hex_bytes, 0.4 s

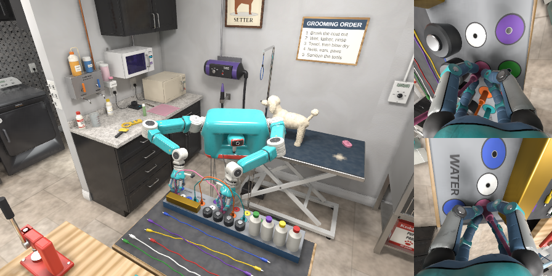R -180 946 1092, -11 95 -30, -88 -23 -42, 15, tips 0 -9 122, 17 0 122, 0 20 122, -10 0 123. L 80 944 955, -25 94 -25, -15 22 96, 11, tips 0 5 122, 19 0 122, 0 -19 123, -12 0 123. Base. Camera 1923, 0 48 88, 100 1 0

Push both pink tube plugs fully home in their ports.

8027FF7FC800800800C198007B780F7F780080B8007E780B7C3800804800800800800800800BED80085E8068088008068008048077CB8007FF800800800
